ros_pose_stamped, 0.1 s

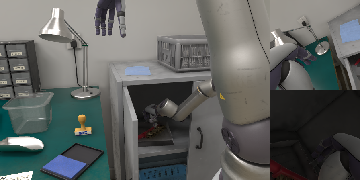R 792 -102 586, 35 -24 -90, 93 7 35, 64, tips 17 11 137, 26 92 138, 6 92 138, -15 92 134. L 517 241 1121, 0 0 -100, -100 0 0, 106, tips 17 12 136, 28 -115 137, 6 -116 138, -18 -116 134. Camera -154 553 1157, 82 -48 -31, -51 -86 -1
right_pose: {position: {x: 0.7921, y: -0.1017, z: 0.5859}, orientation: {x: 0.681, y: 0.699, z: 0.039, w: 0.216}}
right_gripper: {position: 0.0642}
right_thumb: {thumb_x: 0.0166, thumb_y: 0.0111, thumb_z: 0.1366}
right_index: {index_x: 0.0262, index_y: 0.0918, index_z: 0.1378}
right_middle: {middle_x: 0.0055, middle_y: 0.0918, middle_z: 0.1381}
right_ring: {ring_x: -0.0155, ring_y: 0.0919, ring_z: 0.1336}
left_pose: {position: {x: 0.5169, y: 0.2407, z: 1.1209}, orientation: {x: 0.706, y: -0.708, z: 0.000, w: 0.000}}
left_gripper: {position: 0.1056}
left_thumb: {thumb_x: 0.0165, thumb_y: 0.0121, thumb_z: 0.1358}
left_index: {index_x: 0.0284, index_y: -0.1149, index_z: 0.1373}
left_middle: {middle_x: 0.0055, middle_y: -0.1156, middle_z: 0.1378}
left_ring: {ring_x: -0.0176, ring_y: -0.1160, ring_z: 0.1338}

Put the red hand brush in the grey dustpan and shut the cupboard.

right_pose: {position: {x: 0.7890, y: -0.1015, z: 0.5877}, orientation: {x: 0.684, y: 0.696, z: 0.037, w: 0.213}}
right_gripper: {position: 0.0644}
right_thumb: {thumb_x: 0.0168, thumb_y: 0.0105, thumb_z: 0.1366}
right_index: {index_x: 0.0259, index_y: 0.0922, index_z: 0.1377}
right_middle: {middle_x: 0.0055, middle_y: 0.0919, middle_z: 0.1381}
right_ring: {ring_x: -0.0150, ring_y: 0.0913, ring_z: 0.1336}
left_pose: {position: {x: 0.5163, y: 0.2416, z: 1.1189}, orientation: {x: 0.703, y: -0.711, z: 0.000, w: 0.000}}
left_thumb: {thumb_x: 0.0165, thumb_y: 0.0096, thumb_z: 0.1363}
left_index: {index_x: 0.0279, index_y: -0.1124, index_z: 0.1378}
left_middle: {middle_x: 0.0055, middle_y: -0.1126, middle_z: 0.1378}
left_ring: {ring_x: -0.0171, ring_y: -0.1130, ring_z: 0.1338}
